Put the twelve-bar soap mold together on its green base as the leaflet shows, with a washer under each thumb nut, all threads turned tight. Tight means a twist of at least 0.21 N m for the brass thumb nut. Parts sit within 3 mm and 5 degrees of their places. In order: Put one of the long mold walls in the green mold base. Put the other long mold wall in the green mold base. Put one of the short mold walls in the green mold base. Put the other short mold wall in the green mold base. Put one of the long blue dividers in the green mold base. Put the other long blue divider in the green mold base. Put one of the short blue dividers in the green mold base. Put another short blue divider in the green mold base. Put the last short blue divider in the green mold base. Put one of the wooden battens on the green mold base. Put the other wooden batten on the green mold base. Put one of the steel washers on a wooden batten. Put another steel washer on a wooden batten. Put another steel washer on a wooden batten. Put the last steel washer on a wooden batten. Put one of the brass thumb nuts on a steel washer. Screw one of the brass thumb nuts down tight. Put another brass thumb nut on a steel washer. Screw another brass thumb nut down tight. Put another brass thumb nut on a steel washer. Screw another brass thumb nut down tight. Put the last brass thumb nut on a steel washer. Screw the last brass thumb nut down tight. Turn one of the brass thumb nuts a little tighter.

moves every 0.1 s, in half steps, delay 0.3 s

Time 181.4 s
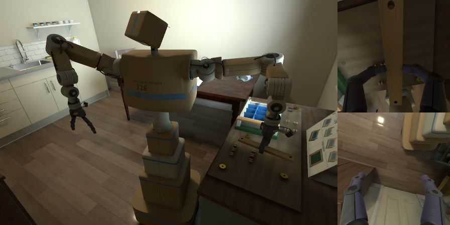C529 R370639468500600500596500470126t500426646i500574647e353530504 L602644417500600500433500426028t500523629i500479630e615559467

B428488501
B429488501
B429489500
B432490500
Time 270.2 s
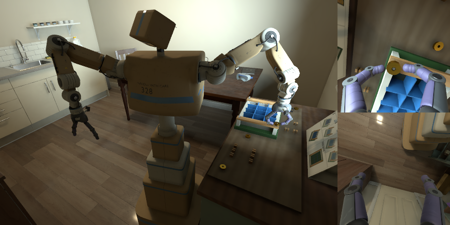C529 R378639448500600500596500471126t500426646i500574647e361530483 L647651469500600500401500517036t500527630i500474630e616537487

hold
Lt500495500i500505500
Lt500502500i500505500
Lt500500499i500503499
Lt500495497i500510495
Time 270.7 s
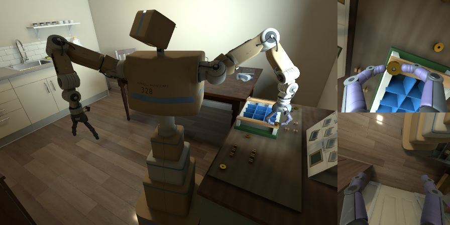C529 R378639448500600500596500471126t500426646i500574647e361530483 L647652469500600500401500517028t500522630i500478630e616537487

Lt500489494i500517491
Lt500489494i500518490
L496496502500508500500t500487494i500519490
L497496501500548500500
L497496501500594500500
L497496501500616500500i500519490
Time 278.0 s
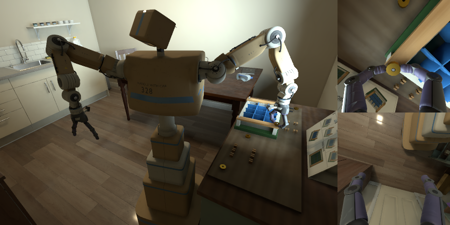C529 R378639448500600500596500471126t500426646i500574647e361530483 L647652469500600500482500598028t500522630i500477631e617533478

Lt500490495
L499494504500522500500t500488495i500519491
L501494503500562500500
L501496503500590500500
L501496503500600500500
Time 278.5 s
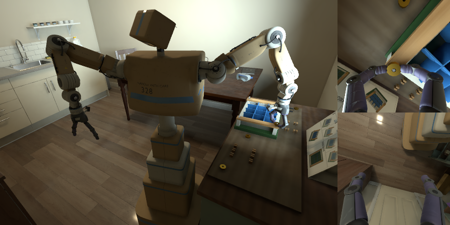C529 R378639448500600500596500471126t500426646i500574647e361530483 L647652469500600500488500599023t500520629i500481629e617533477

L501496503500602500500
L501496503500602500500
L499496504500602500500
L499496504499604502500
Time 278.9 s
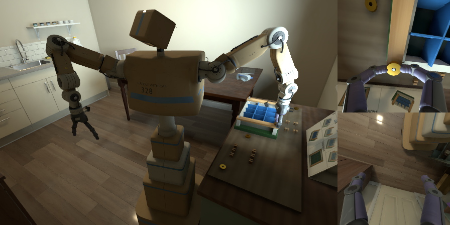C529 R378639448500600500596500471126t500426646i500574647e361530483 L647652469500600501555499583022t500520629i500481630e617532471

L501496503500580500500
L501496503500538500500
hold
hold
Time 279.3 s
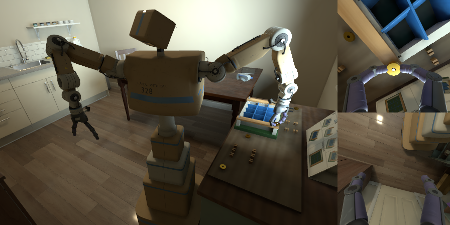C529 R378639448500600500596500471126t500426646i500574647e361530483 L647652469500600501596500529022t500519629i500481630e617532466

L499496502500544500500
L499496502500582500500
L501496503500566500500
hold
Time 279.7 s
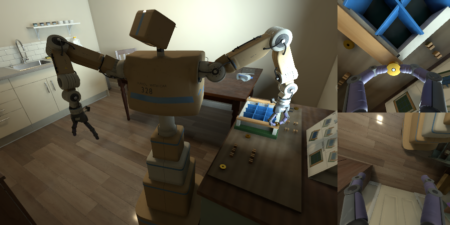C529 R378639448500600500596500471126t500426646i500574647e361530483 L647652469500600501599500514022t500519629i500481630e617532465

hold
hold
L499496502500544500500
L499496502500582500500
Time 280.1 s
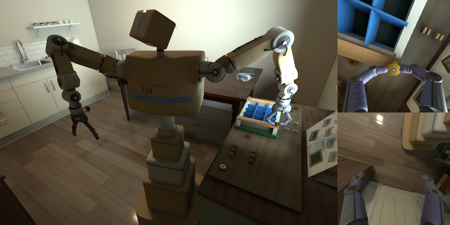C529 R378639448500600500596500471126t500426646i500574647e361530483 L647652469500600501599500485022t500519629i500481630e617533463

L499496502499564502500
L499496502499528502500
hold
hold
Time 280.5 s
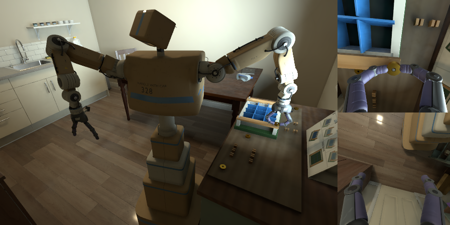C529 R378639448500600500596500471126t500426646i500574647e361530483 L647652469500600501586500449022t500519629i500481630e617533460

L499496502498544499500
L499496502500582500500
L499496502500564500500
hold
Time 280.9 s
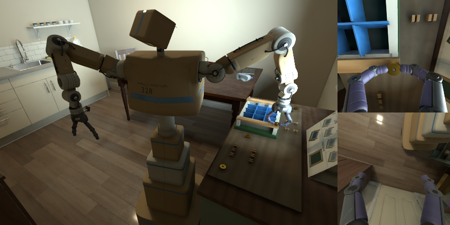C529 R378639448500600500596500471126t500426646i500574647e361530483 L647652469500600500578500438022t500520629i500481630e617533459

hold
L501498503500502500500
hold
hold
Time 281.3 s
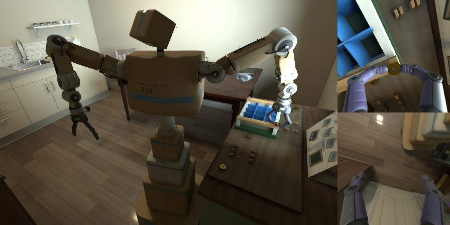C529 R378639448500600500596500471126t500426646i500574647e361530483 L647652469500600500558500419022t500520629i500481630e617534457

L499496502500546500500
L499496502500582500500
L499498502500564500500
hold
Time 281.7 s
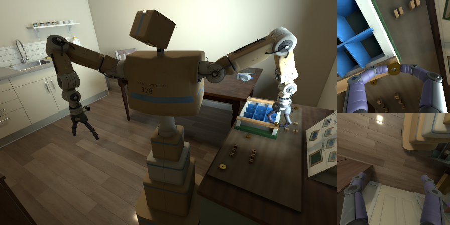C529 R378639448500600500596500471126t500426646i500574647e361530483 L647652469500600501548500412022t500520629i500481630e617534456

hold
hold
L501496503500548500500
L501496503500584500500
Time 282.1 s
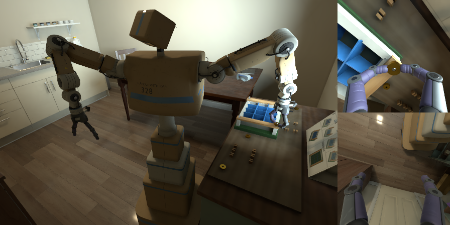C529 R378639448500600500596500471126t500426646i500574647e361530483 L647652469500600501522501403022t500520629i500481630e617535454

L501498503500566500500
hold
L496498502499506502500
L493496503
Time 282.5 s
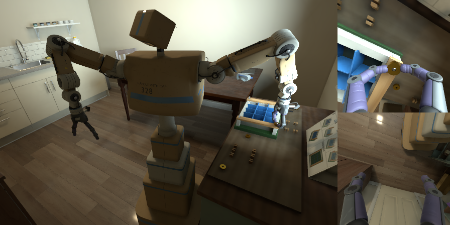C529 R378639448500600500596500471126t500426646i500574647e361530483 L648652469501600501484501401022t500520629i500481630e617536452

Lt500492496i500514493
L493498503500498500500t500497499i500505498
L493498503500496500500t500501500i500499500
L493496503500494500500t500503500i500497500
L495498504499494502500t500505500i500496500
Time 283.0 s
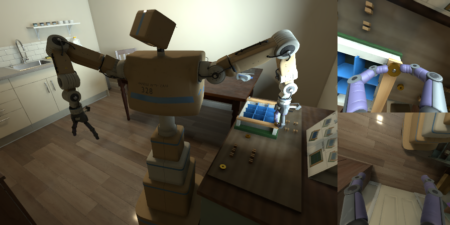C529 R378639448500600500596500471126t500426646i500574647e361530483 L648652469501600500481500402022t500520629i500481630e618536451

Lt500506500i500495500
L498498503500498500500t500503500i500495500
Li500497500
Li500499500
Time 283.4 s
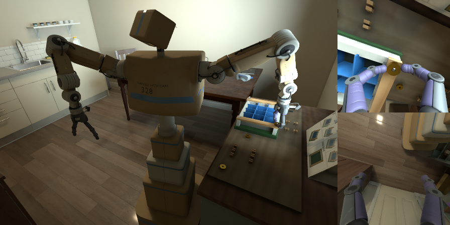C529 R378639448500600500596500471126t500426646i500574647e361530483 L647652469500600500484500401031t500525629i500477630e618536452

Lt500493501i500504501
Lt500494501
Li500505500
Lt500503500i500505500
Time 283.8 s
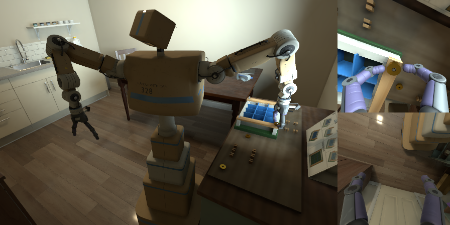C529 R378639448500600500596500471126t500426646i500574647e361530483 L647652469500600500484500401034t500525630i500474630e618536452

Li500505500
Lt500496497i500509496
Lt500487493i500518489
Lt500483491i500525483
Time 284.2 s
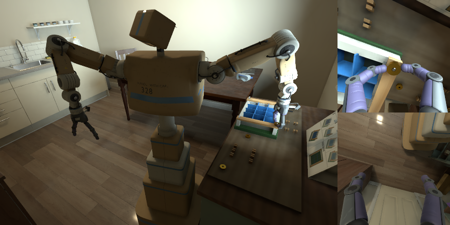C529 R378639448500600500596500471126t500426646i500574647e361530483 L647652469500600500484500401028t500524630i500479631e618536452

L497496501500506500500
L497496501500546500500t500483492i500526484
L494494501500588500500
L492496502502612501500i500525485
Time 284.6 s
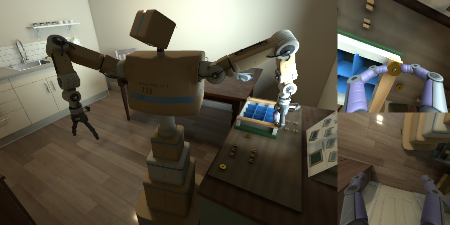C529 R378639448500600500596500471126t500426646i500574647e361530483 L647652469500600500483500401023t500521629i500481629e618536452

L493496503500610500500
L497496501499570502500t500486492i500523487
L500498500500526500500t500484491i500525485
L503498495498506499500i500525484
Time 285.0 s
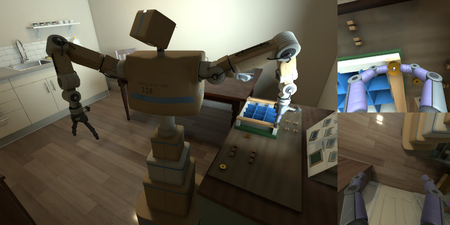C529 R378639448500600500596500471126t500426646i500574647e361530483 L647652469500600501423501436022t500520629i500481630e617538447

hold
hold
Lt500489494i500519489
Lt500496498i500507497
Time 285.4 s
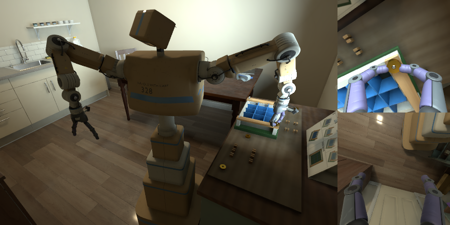C529 R378639448500600500596500471126t500426646i500574647e361530483 L646652470500600501416501445020t500519629i500482630e618539447

Lt500501500i500499500
Lt500503500i500498500
Lt500505500i500497500
Lt500509502i500492500
Lt500508501i500492500
Lt500503500i500494500
Lt500499499i500499500
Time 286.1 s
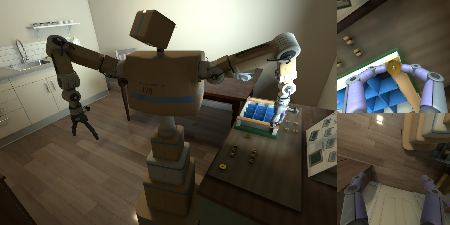C529 R378639448500600500596500471126t500426646i500574647e361530483 L647652469500600500416500445030t500524629i500478631e617539447

hold
L499496502
hold
hold
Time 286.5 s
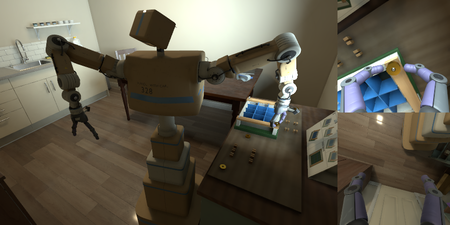C529 R378639448500600500596500471126t500426646i500574647e361530483 L647652469500600500416500445039t500528630i500472631e617539447

hold
L498492503
L499476502
L497456498500496500500
L483446479500470500500
L467448456500442500500
L456476441500422500500
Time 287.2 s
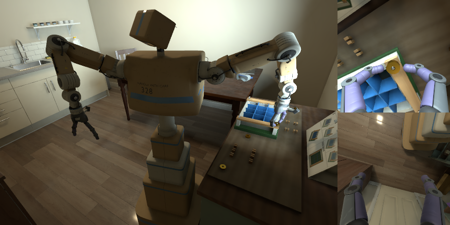C529 R378639448500600500596500471126t500426646i500574647e361530483 L647649469500600500417501445039t500528630i500472631e616535446

L451502433500410500500
L451518430500406500500
L451520430498406499500
L447522428498404499500
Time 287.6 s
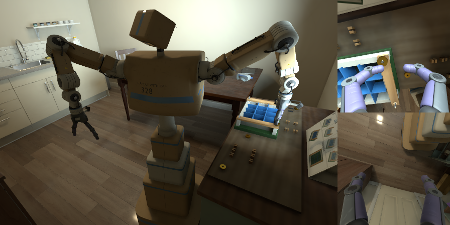C529 R378639448500600500596500471126t500426646i500574647e361530483 L639642458501600501449501414039t500528630i500472631e608525443

L450520432498408499500
L457516442499420502500
L467512456499438502500
L482506476500464500500
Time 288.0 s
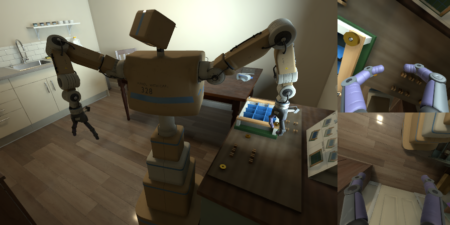C529 R378639448500600500596500471126t500426646i500574647e361530483 L629647443501600501515501401039t500528630i500472631e606524440

L495500494
hold
hold
B500496500
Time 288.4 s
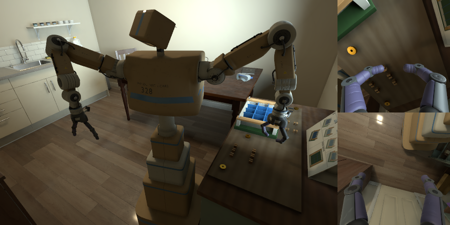C529 R378639448500600500596500471126t500426646i500574647e361530483 L623649435500600501551501414039t500528630i500472631e606525439

B501486500
B501471500
L491492503498500499500 B502457500
B502447501
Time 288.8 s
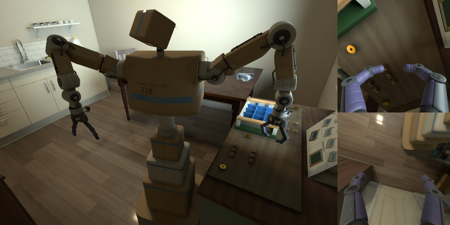C529 R378639448500600500596500471126t500426646i500574647e358530484 L622650435500600501551501414039t500528630i500472631e604525440

B502443501
B502442500
B502445500
B502454500
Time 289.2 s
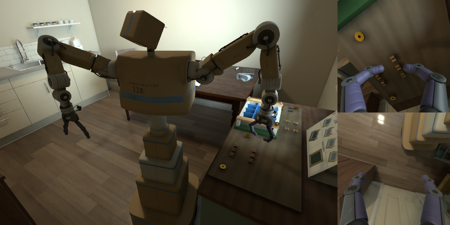C529 R358639453500600500596500471126t500426646i500574647e338530489 L603649440500600500551500414039t500528630i500472631e584524445

B501467500
B500482500
hold
hold
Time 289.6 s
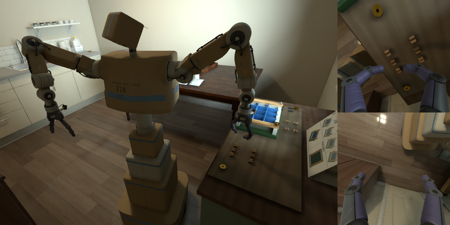C529 R337639459500600500596500471126t500426646i500574647e319530494 L582649446501600500551500414039t500528630i500472631e565525450

hold
hold
hold
hold
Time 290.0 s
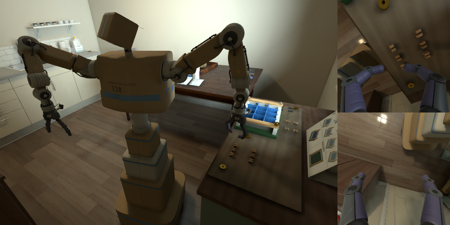C529 R336639459500600500596500471126t500426646i500574647e318530494 L581650446500600500551500414039t500528630i500472631e564525451

hold
L498500499500496500500
L487504484500476500500
L473510465500452500500
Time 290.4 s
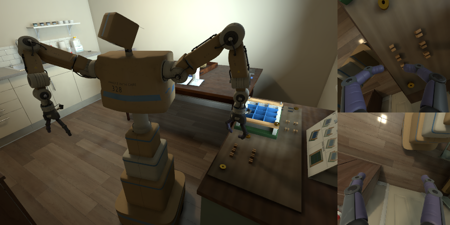C529 R335639459500600500596500471126t500426646i500574647e318530494 L580649446500600500551500414039t500528630i500472631e564525451

L461518444500426500500
L451524430500410500500
L449524426500404500500
L448524423498400499500e507538468
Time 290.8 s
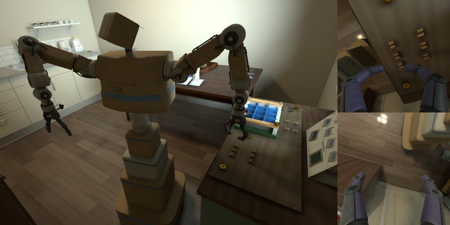C529 R336639459500600500596500471126t500426646i500574647e318530494 L577651441500600501570500429039t500528630i500472631e564527449

L448524423499400497500e504544462
L449524426498402499500e506550466
L455518438497418501500
L463514451499434502500
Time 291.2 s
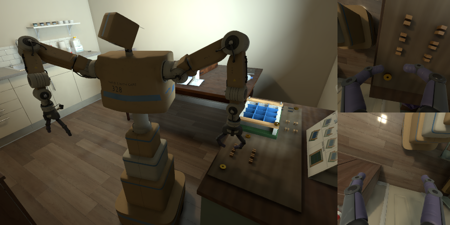C529 R336639459500600500596500471126t500426646i500574647e318530494 L566657425500600501600500492039t500528630i500472631e566535443

L479506474500462500500
hold
hold
hold
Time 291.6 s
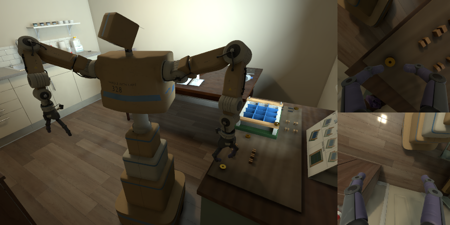C529 R336639459500600500596500471126t500426646i500574647e318530494 L557661413500600501590500544039t500528630i500472631e567543438

L500510500
L501524498497500501500
L502530501
L501528503
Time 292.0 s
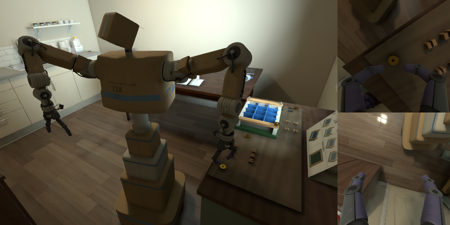C529 R336639459500600500596500471126t500426646i500574647e318530494 L557662412500600501588499547039t500528630i500472631e567544438

L499526502
L499526502
L499522502
L501516503
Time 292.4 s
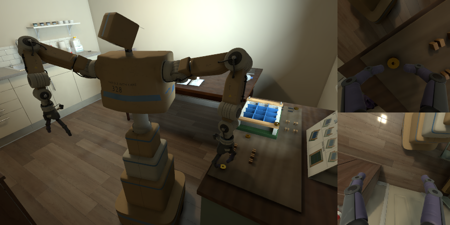C529 R336639459500600500596500471126t500426646i500574647e318530494 L557668412500600500588500547039t500528630i500472631e568550436

L501508503
hold
hold
Lt500495500i500505500
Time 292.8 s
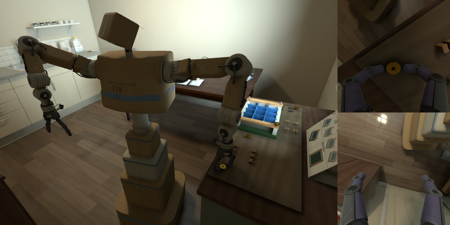C529 R336639459500600500596500471126t500426646i500574647e318530494 L557673412500600500588500547039t500528630i500472631e569554436

hold
Li500505500
Lt500498500i500505500
Lt500498500i500505500
Lt500498500i500502500
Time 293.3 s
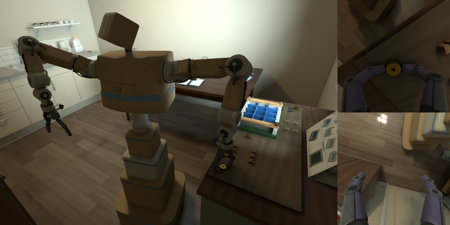C529 R336639459500600500596500471126t500426646i500574647e318530494 L557674412500600500588500547031t500524630i500476630e569554436

Lt500500499i500503498
Lt500495497i500511495
Lt500490495i500518491
L499496502t500489495i500517491
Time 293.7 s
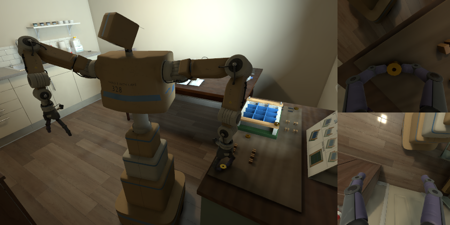C529 R336639459500600500596500471126t500426646i500574647e318530494 L557673412500600500588500547027t500522630i500479631e569554436

L499492502t500487494i500518491
L499478502t500487494
L499466504t500487494e495470504
L498472503
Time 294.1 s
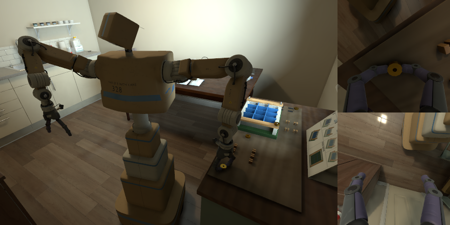C529 R336639459500600500596500471126t500426646i500574647e318530494 L557674412500600500588500547023t500522629i500482629e569553436

L499486502
hold
hold
B496497500
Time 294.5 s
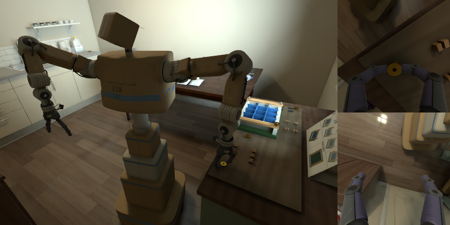C529 R336639459500600500596500471126t500426646i500574647e318530494 L557669412500600500588500547022t500521629i500482629e568549436

B486491500
B474482500
B466477500
B466477500
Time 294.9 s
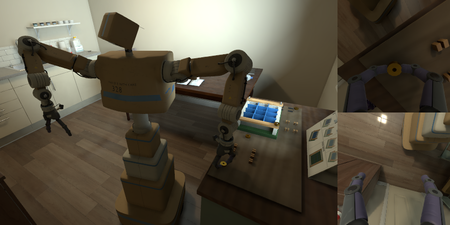C529 R335639460500600500596500471126t500426646i500574647e317530497 L557669412500600500588500547022t500521629i500482629e567549439

B472482500
B486491500
hold
hold
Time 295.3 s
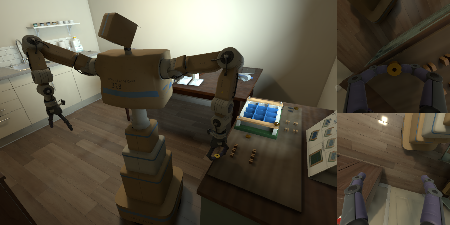C529 R330639477500600500596500471126t500426646i500574647e312530513 L551668429500600499588500547022t500521629i500482629e562549454

hold
hold
hold
hold
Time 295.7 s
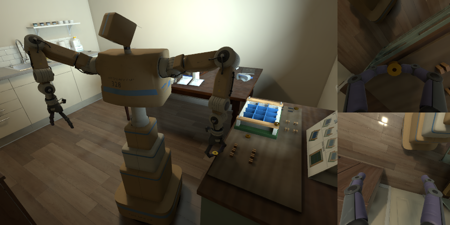C529 R330639477500600500596500471126t500426646i500574647e312530513 L551669430500600500588500547022t500521629i500482629e562549455

hold
hold
hold
hold
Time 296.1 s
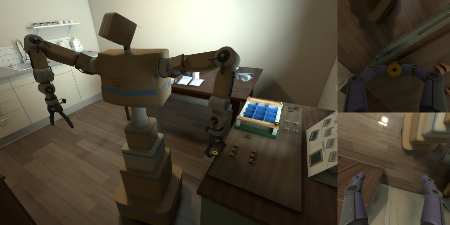C529 R330639478500600500596500471126t500426646i500574647e312530513 L551669431500600500588500547022t500521629i500482629e562549455

L514486522500480500500
L530478542500458500500
L543470558500440500500e514462543
L551466571500426500500e505450542
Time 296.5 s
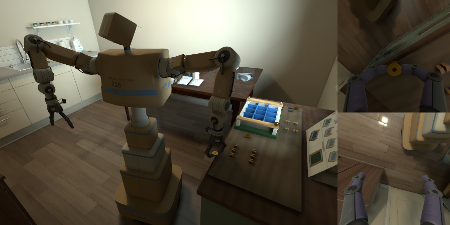C529 R330639478500600500596500471126t500426646i500574647e312530513 L552668432500600500586500552022t500521629i500482629e563549457

L555462576500420500500e500446543
L557460580500418500500e497448544
L560460579500420500500e495454543
L560462579500418500500e495458543
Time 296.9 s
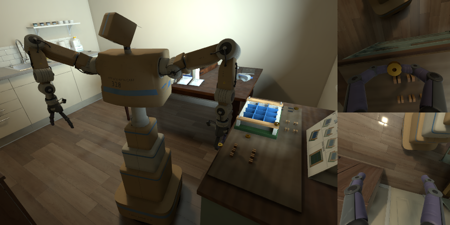C529 R330639478500600500596500471126t500426646i500574647e312530513 L562662445500600499550501587022t500521629i500482629e565539467

L557462580502418501500
L557462580502418501500
L558462578503420499500
L560460579501418498500
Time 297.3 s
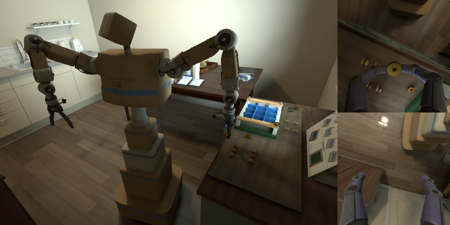C529 R330639478500600500596500471126t500426646i500574647e312530513 L575654461500600499493501600022t500521629i500482629e564530476

L558460578500418500500
L556462577500420500500
L558466578500420500500
L556474577500420500500
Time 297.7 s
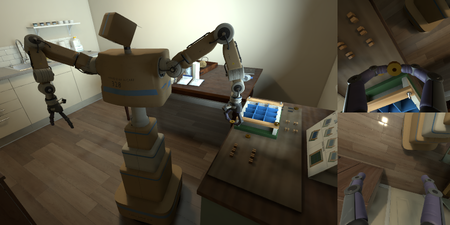C529 R330639478500600500596500471126t500426646i500574647e312530513 L587646477500600499438501579022t500521629i500482629e563525486

L553502572502424501500
L547528563502434501500
L527532538501460498500
L510516514501486498500
